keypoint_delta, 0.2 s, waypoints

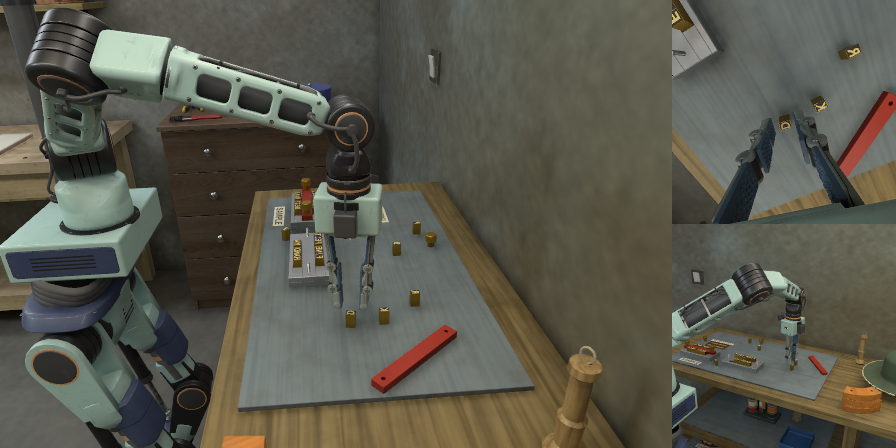R 10 450 661, 0 100 0, 99 0 -15, 28. Base. Camera 517, -1 44 90, 100 3 0

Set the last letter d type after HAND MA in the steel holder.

R500520500501500501500500499 B500500500
